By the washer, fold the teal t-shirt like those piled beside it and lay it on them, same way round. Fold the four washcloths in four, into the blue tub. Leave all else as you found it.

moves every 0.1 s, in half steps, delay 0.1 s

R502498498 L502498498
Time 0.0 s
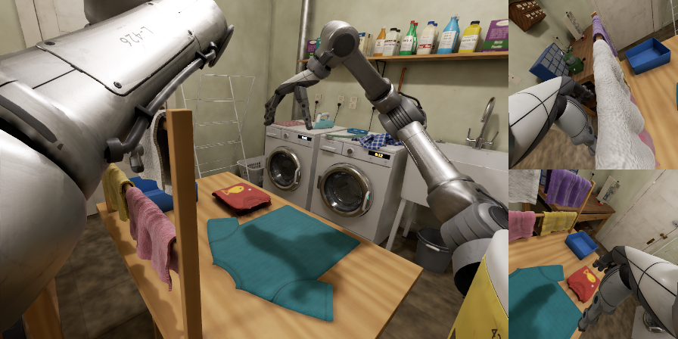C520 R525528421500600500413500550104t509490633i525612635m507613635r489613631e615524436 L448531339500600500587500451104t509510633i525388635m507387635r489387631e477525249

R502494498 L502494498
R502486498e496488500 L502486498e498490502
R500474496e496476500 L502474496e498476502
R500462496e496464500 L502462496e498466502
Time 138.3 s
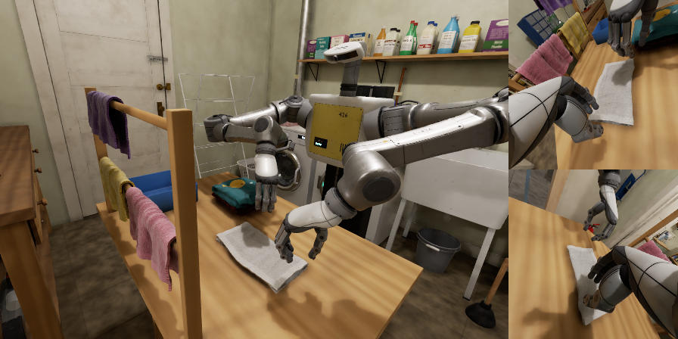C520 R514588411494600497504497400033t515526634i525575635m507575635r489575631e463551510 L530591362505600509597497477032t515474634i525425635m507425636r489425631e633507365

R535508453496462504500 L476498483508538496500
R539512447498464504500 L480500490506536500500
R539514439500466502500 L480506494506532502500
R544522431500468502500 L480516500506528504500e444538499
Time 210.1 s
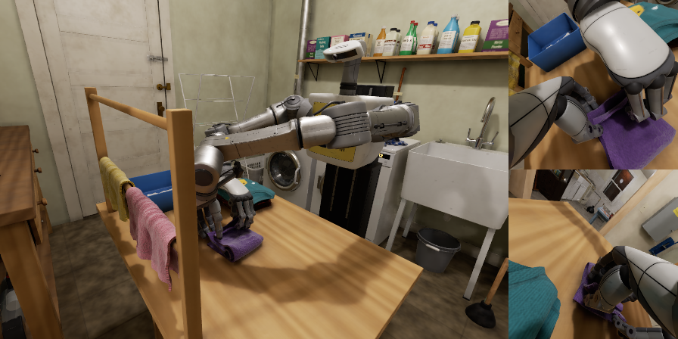C520 R494605413503598481567484427035t514525634i525577635m506575635r489574632e462563525 L476605397530595488560472425034t514475634i525424635m506424635r488425631e557524393

R494496506506502504500 L496496508510498508500
R490498512508502506500 L492496510512498510500
R486498516508500508500 L488496514514498512500e498518500
R484496518508500508500 L488498516514498512500e496516502
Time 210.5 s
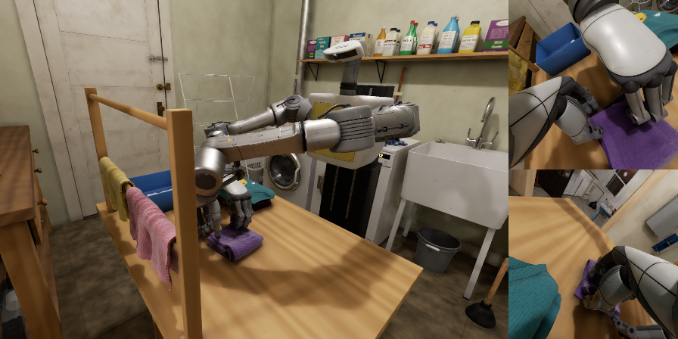C520 R492605414499599486566490426036t514524634i525577635m506577636r489577631e461561525 L475605399524597496563481424035t514475634i525424635m507424635r488424631e559526391

R484496518508502506500 L486498518514498512500
R484498514508502506500 L488498516514496512500
R488496510506500506500 L490494512512496512500
R494488506504500504500 L494490506510498510500
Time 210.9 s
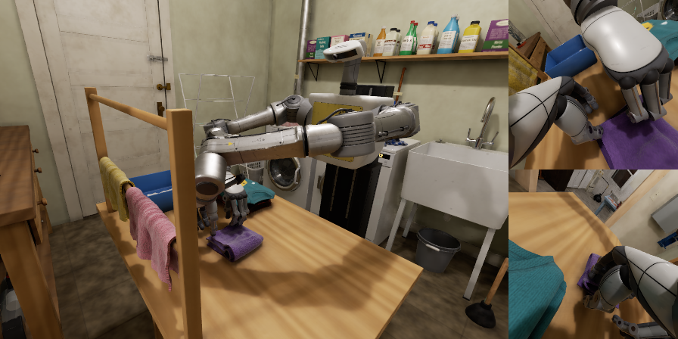C520 R488605418494599491566497425036t514524634i525577635m506577636r489577631e460558526 L471605403515599506565495424035t514475634i525424635m507424635r488424631e560528390

R498476504 L496480504508498508500
R500462502502500502500 L496468502506498506500
R502456500 L496460500506498504500
R502462500 L498456500506498504500
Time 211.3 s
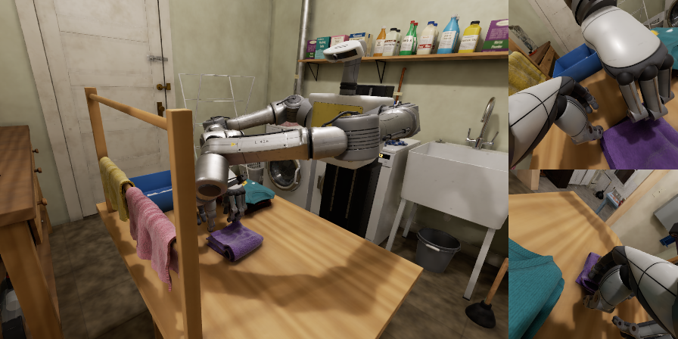C520 R486600419492599493566500425036t514524634i525577635m506577636r489577631e459554526 L468601404509599512566503425035t514475634i525424635m507424635r488424631e562529388

R500472498 L498456498504494504500
R500484496502500500500 L502458496500488504500e512470490
R502492494504500500500 L506460492496482504500
R506494492506500500500 L510462486496480504500
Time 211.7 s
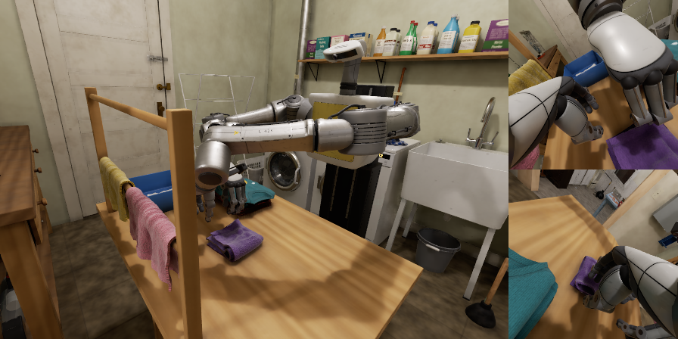C520 R486594418492600494566501425036t514524634i525577635m506577636r489577631e459550524 L467591403505599515571507430035t514475634i525424635m507424635r488424631e566521385

R508494490506500500500 L514462482496480502500
R510496486506500502500 L519460476496480502500
R510496486506502502500 L521460472496480504500
R512496484 L525460469496480504500
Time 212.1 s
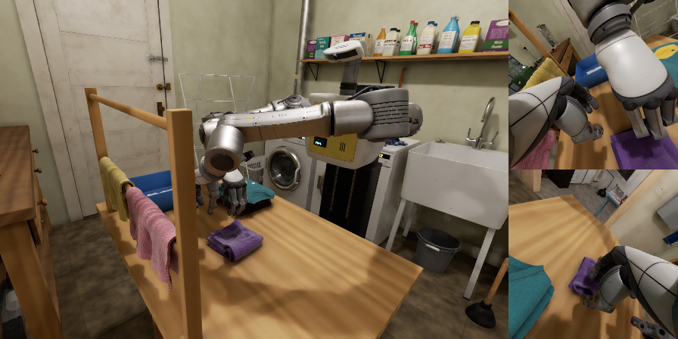C520 R487594416491600499566505425036t514524634i525577635m506577636r489577631e460549519 L470583399501599512581506441035t514475634i525424635m507424635r488424631e574512380

R512496480504500500500 L529460465496480502500e534456489
R514496478506500500500 L533460461496480502500e540456489
R517496476506500500500 L535458457496480504500e542458489
R517498474504500502500 L539458453496480504500e544460489
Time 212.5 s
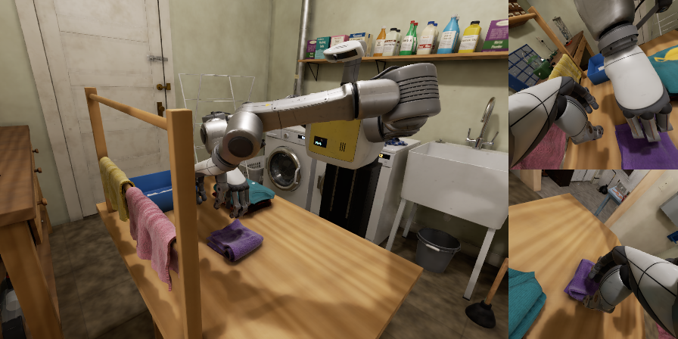C520 R489593412492600502566507425036t514524634i525577635m506577636r489577631e461548514 L475576391498600509588506452035t514475634i525424635m507424635r488424631e581504378

R519498472504500502500 L543458449496480502500e546462491
R521496470504500500500 L545458447496480502500e546464493
R523498470504500500500 L547460443496480502500e548470493
R523498468504500502500 L549458439496480502500e550472493
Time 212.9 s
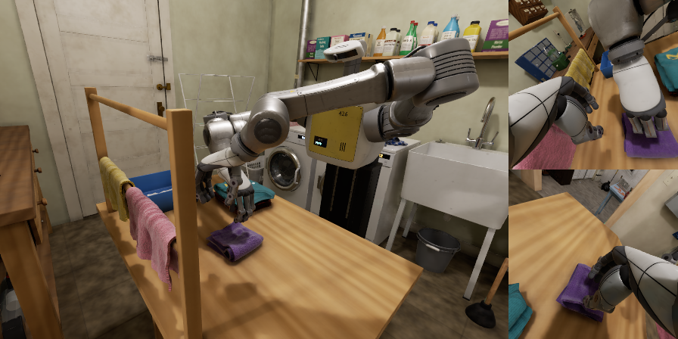C520 R493593406491599506566511426036t514524634i525577635m506577636r489577631e464547506 L483567380494600506594508466035t514475634i525424635m507424635r488424631e593493375

R523496466504500502500 L553458435496480502500e552472495
R525498465504500500500 L558458433496480502500e552474497
R523498470504500500500 L549464443496482502500
R512498484 L527478471
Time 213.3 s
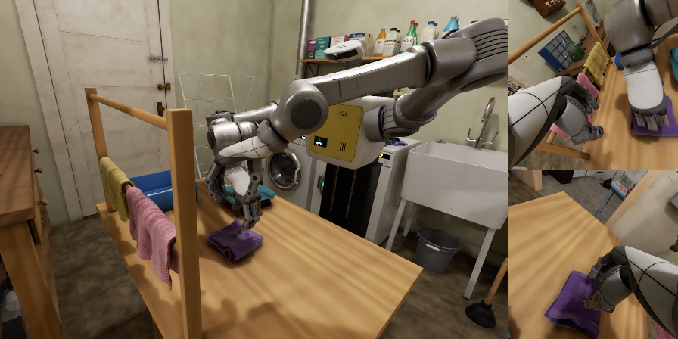C520 R497593398491599510566514426036t514524634i525577635m506577636r489577631e469545496 L494559365491600503598509480035t514475634i525424635m507424635r488424631e605486374

L506492494
hold
hold
hold
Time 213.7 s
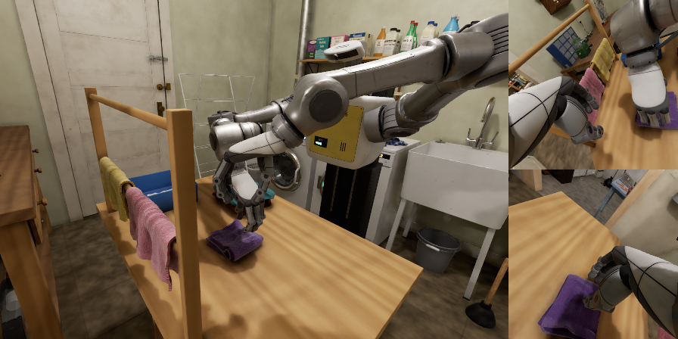C520 R499593396491599511566515426036t514524634i525577635m506577636r489577631e470545494 L497557361491600501598509485035t514475634i525424635m507424635r488424631e609485374

hold
R502496504 L502498506
hold
hold
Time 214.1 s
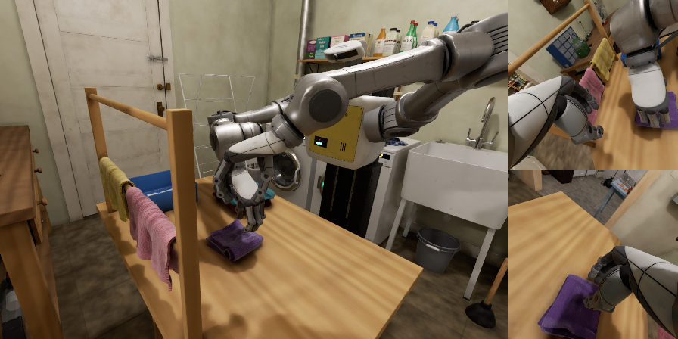C520 R499593396490599511566515426036t514524634i525577635m506577636r489577631e470544494 L497557361491600501598509484035t514475634i525424635m507424635r488424631e609485374

L500496504
hold
hold
R500504498
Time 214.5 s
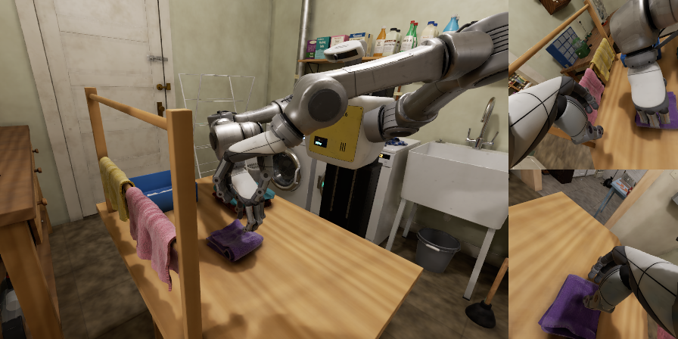C520 R499593396491599511566514426036t514524634i525577635m506577636r489577631e470544494 L497556361491600501598509484035t514475634i525424635m507424635r488424631e609485374

R502510490502498502500
R504518484504496504500
R504522482504494504500
R504526482502494504500
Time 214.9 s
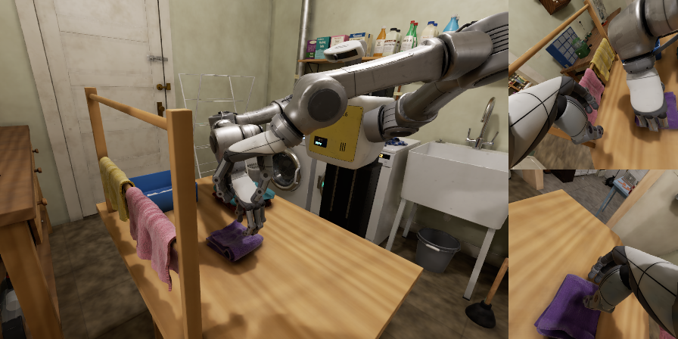C520 R499595394489599512567517427036t514524634i525577635m506577636r489577631e473545491 L497556361491600501598509484035t514475634i525424635m507424635r488424631e609485374

R502528486502494504500
R502530492504496504500
R502530496502496504500
R500530500
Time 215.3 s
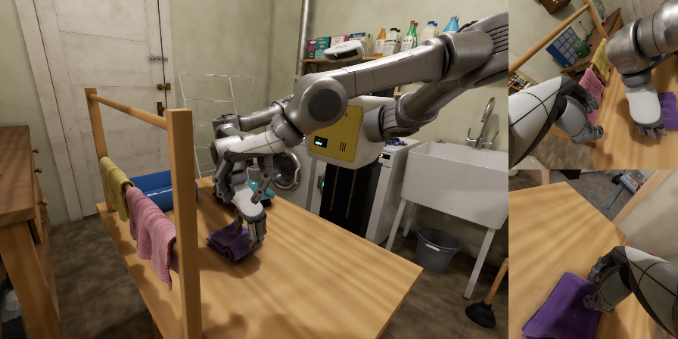C520 R500601391486598515569520431036t514524634i525577635m506577636r489577631e477547486 L497556361491600501598509484035t514475634i525424635m507424635r488424631e609485374

R500530504
R500524504500500500500
R500520504
R500512504
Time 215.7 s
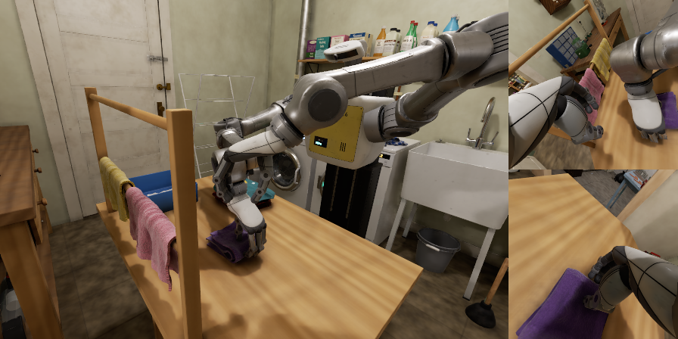C520 R499608390485598515570521432036t514524634i525577635m506577636r489577631e479551485 L497556361491600501598509484035t514475634i525424635m507424635r488424631e609485374

R500506504
hold
Rt500501500
Rt501503500m500499500r500499500
R498504504502500502500t501506500i500497501m500495500r500496500
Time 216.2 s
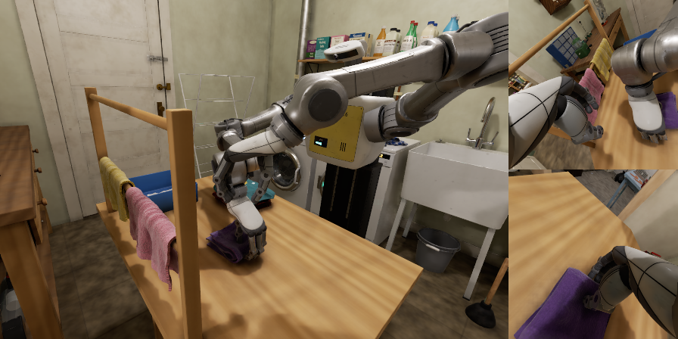C520 R500609390485598515570521432036t514524634i525576635m506576635r489577631e479551485 L497556361491600501598509484035t514475634i525424635m507424635r488424631e609485374

R498504506504500504500r500495500
R496504508506500506500t501506500i500496500m500495500r500495500
R496506508506500506500t501506500i500494500m500494500r500495500
R496506508506500506500t501506500i500494500r500495500
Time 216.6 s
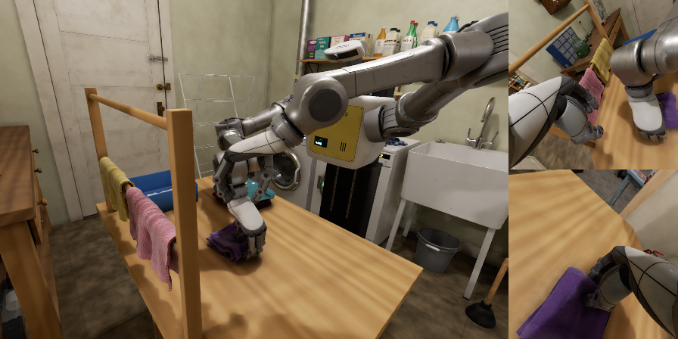C520 R499609391482597518569525432027t515528635i525572635m506571636r489571631e479550484 L497556361491600501598509484035t514475634i525424635m507424635r488424631e609485374

R496504508506500506500t501506499m500494499r500495500
R496504508506500506500t501507499i500495500m500494499r500495500
R496504508506500506500t501507500i500494500m500494500r500495500
R496504508506500506500t500502500i500494500m500494500r500495500
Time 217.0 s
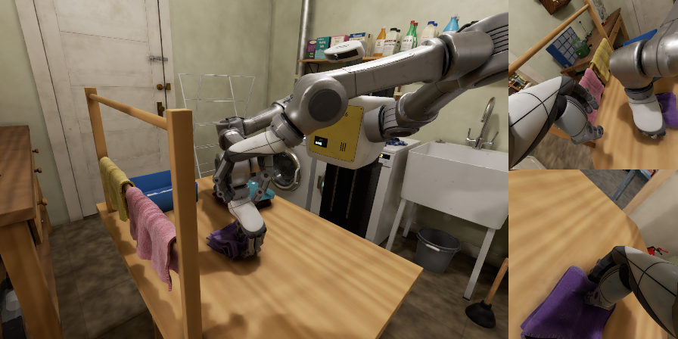C520 R498609391478595521568530434019t515531635i525566636m506566636r489566631e480549482 L497556361491600501598509484035t514475634i525424635m507424635r488424631e609485374

R496504508506500508500t500501499i500494499m500493499r500495500
R496506508506500506500i500493500m500492499r500495500
R496504506506502506500i500494500m500493499r500495500
R496502506i500494500m500493499r500495500
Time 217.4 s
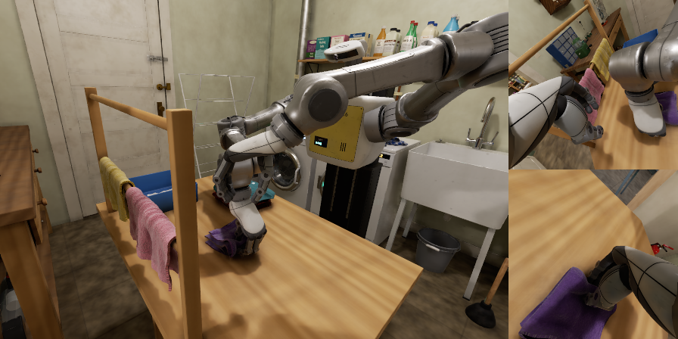C520 R498610392474593525567536435017t515527635i525560636m507561637r489560631e481548481 L497556361491600501598509484035t514475634i525424635m507424635r488424631e609485374

R496502506502500502500i500493499m500492499r500495500
R498502506i500493498m500492498r500495500
Rt501509499i499496499m500496498r500495500
Rt502518497i498494498m499495497
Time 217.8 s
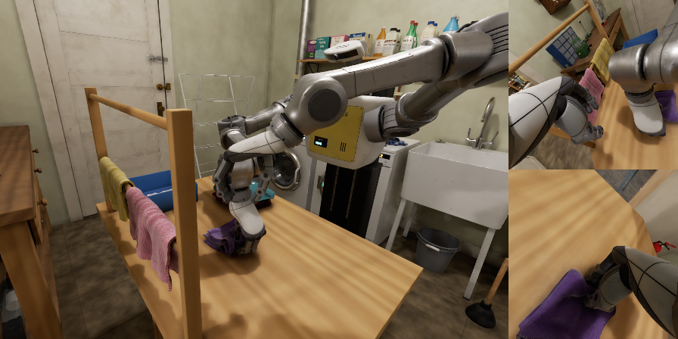C520 R497610392473593527566538435015t514524635i526554636m507556637r489554632e482547480 L497556361491600501598509484035t514475634i525424635m507424635r488424631e609485374

Rt503524494i497491496m499494496
Rt503527493i497489495m499492496
Rt503526493
Rt503525493
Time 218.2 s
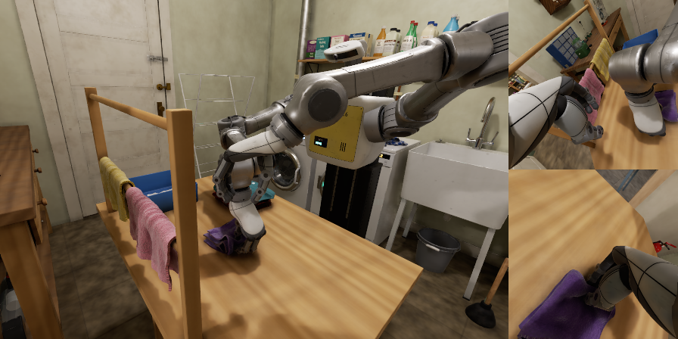C520 R497610392473592527566538435011t515528635i524554635m507556636r489552632e482547480 L497556361491600501598509484035t514475634i525424635m507424635r488424631e609485374

Rt503525493i498489496
Rt503524493
Rt503524494
Rt503525493m499491496
Rt503526493i497490496
R500488504t503526493e500488496
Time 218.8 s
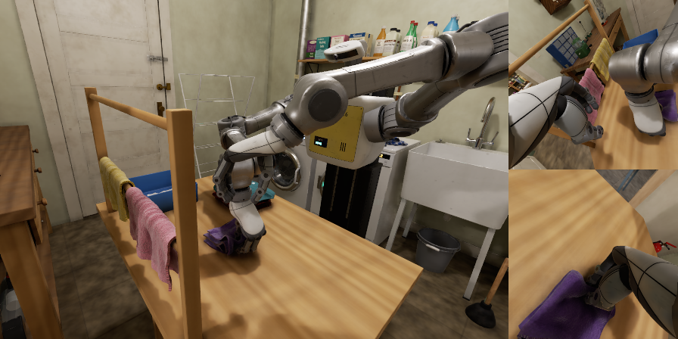C520 R497610392473592527566538435010t515528635i525552635m506556636r489552632e482547480 L497556361491600501598509484035t514475634i525424635m507424635r488424631e609485374

R498474506t503526493
R496462508t503526493
R494454510t503526493
R494450512t503526493
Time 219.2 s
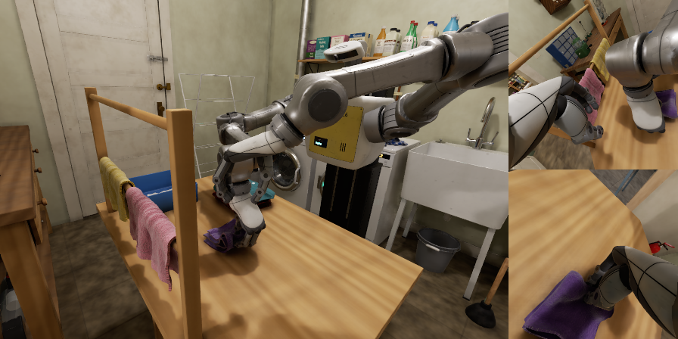C520 R496603393473593526566538435009t515528635i525552635m506555636r489552632e480542481 L497556361491600501598509484035t514475634i525424635m507424635r488424631e609485374

R492448512t503526493
R488446514t503526493
R484442518500502498500t503526493
R478438522498504498500t503526493m500491497
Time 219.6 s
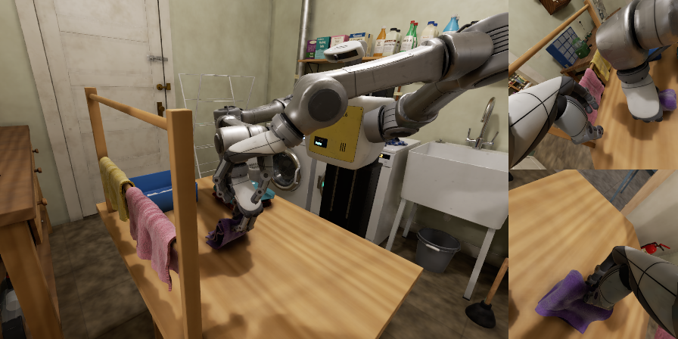C520 R495593395473593526566538435009t515528635i525552635m506556636r489552632e478538483 L497556361491600501598509484035t514475634i525424635m507424635r488424631e609485374

R471434525t503526493
R467436529498502498500t503526493m500491496
R463440529t503527493m499491496e479468524 Le492506498
R461452533500502498500t503527492e479472526
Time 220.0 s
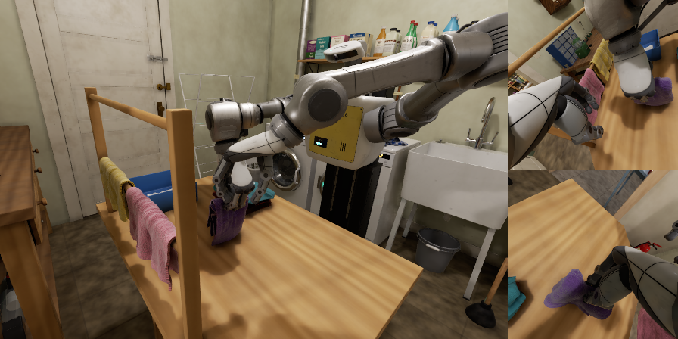C520 R488580400475594525565535433009t515529636i526552635m507555637r489552632e473532488 L497556361491600501598509484035t514475634i525424635m507424635r488424631e609485374

R459460535498504496500t503527492
R457466537t503527492
R453470539498502498500t503527492 L500498504
R453472541498502498500t503527492m499490495
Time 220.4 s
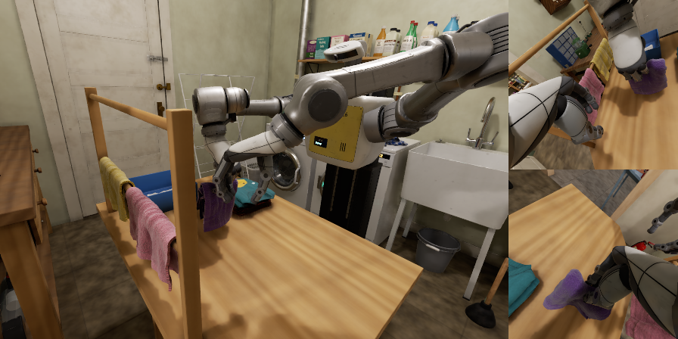C520 R478571409477594524564533431009t515529636i526552635m507555637r489552632e466527498 L497556361491600501598509484035t514475634i525424635m507424635r488424631e609485374

R451476543498502498500t503527492
R449478543498502496500t503527492
R449480543t503527492
R449482543498500498500t503527492
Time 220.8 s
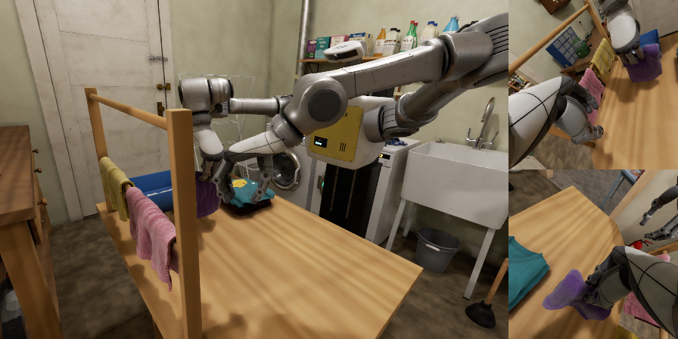C520 R467567417480595523564530430009t515529636i526552635m506555637r489552632e462526508 L497556361491600501598509484035t514475634i525424635m507424635r488424631e609485374

R451484543498502498500t503527492e485490534
R451486543498502498500t503527492
R453488541498502498500t503527492
R457494537t503527492
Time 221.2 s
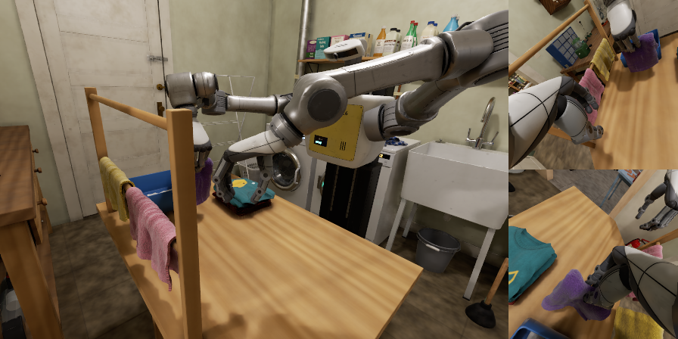C520 R458564425481596521564528429009t515529636i526553635m506555637r489552632e459524515 L497556361491600501598509484035t514475634i525424635m507424635r488424631e609484374

R459494535498500498500t503526492
R463496533t503526492
R467496529t503526492
R480496520500502500500t503526492
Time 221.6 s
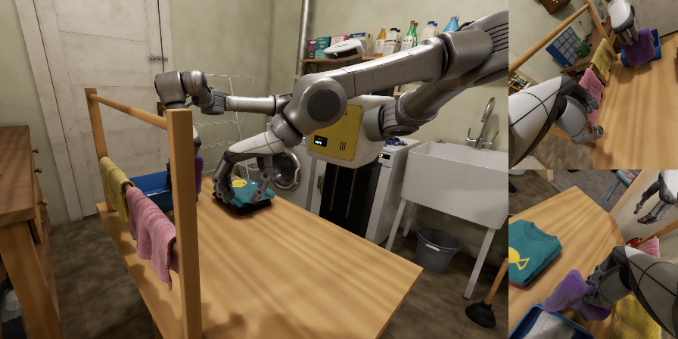C520 R448564433482596520564527428009t515529636i526553635m506555637r489552632e457525522 L497556361491600501598509484035t514475634i525424635m507424635r488424631e609484374

Rt503526492
Rt503526492
Rt503526492
Rt503526492
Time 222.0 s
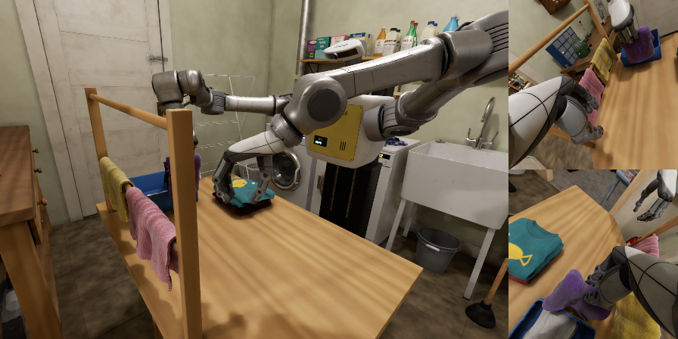C520 R447564434483596520564527428009t515529636i526553635m506555637r489552632e457525523 L497556361491600501598509484035t514475634i525424635m507424635r488424631e609484374

Rt503526492
Rt503526492
Rt503526492
Rt503526492
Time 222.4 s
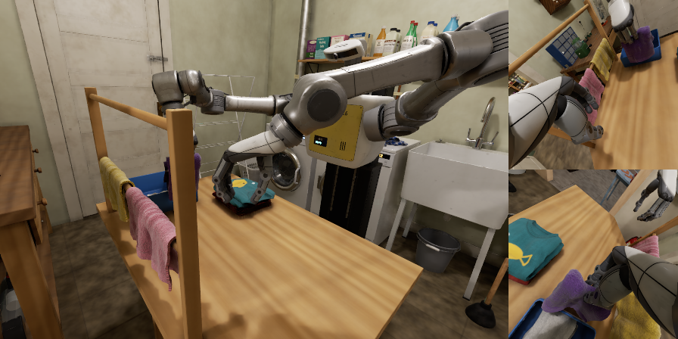C520 R447564434482596520564527428009t515529636i526553635m506555637r489552632e457525523 L497556361491600501598509484035t514475634i525424635m507424635r488424631e609484374

Rt503526492
Rt503526492
R502498502498500500500t503526492
Rt503526492
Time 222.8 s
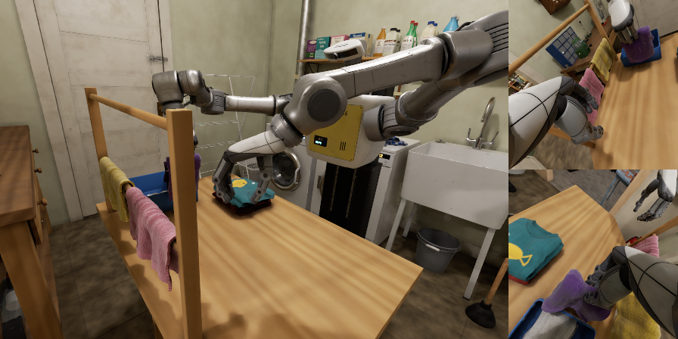C520 R447564434482596520564527428009t515529635i526553635m506555637r489552632e457525523 L497556361491600501598509484035t514475634i525424635m507424635r488424631e609484374

Rt503526492
Rt503526492
Rt503526492
Rt503526492
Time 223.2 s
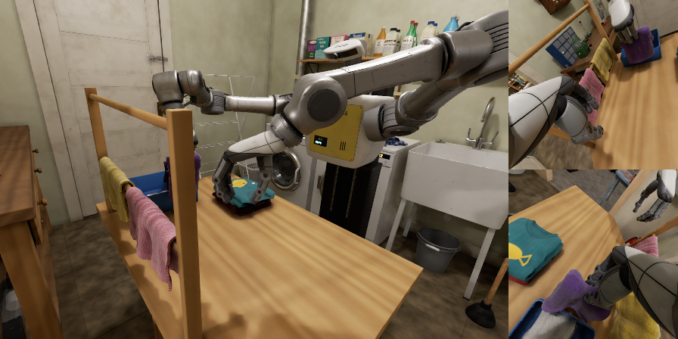C520 R447564434483596520564526428009t515529635i526553635m506555637r489552632e457525523 L497556361491600501598509484035t514475634i525424635m507424635r488424631e609484374

Rt503526492
Rt503526492
Rt503526492
Rt503526492
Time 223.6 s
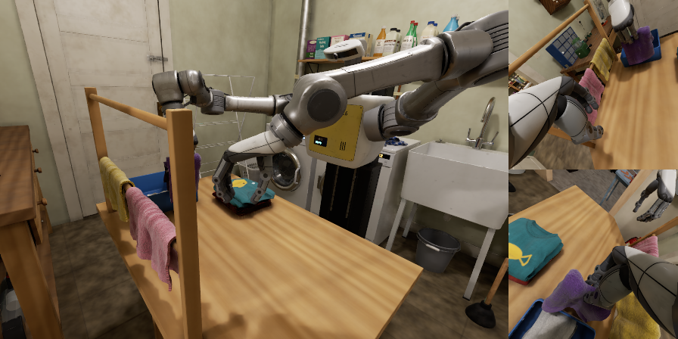C520 R447564434483596520564526428009t515529635i526553635m506555637r489552632e457525523 L497556361491600501598509484035t514475634i525424635m507424635r488424631e609484374

Rt503526492
Rt503526492
Rt503526492
Rt503526492
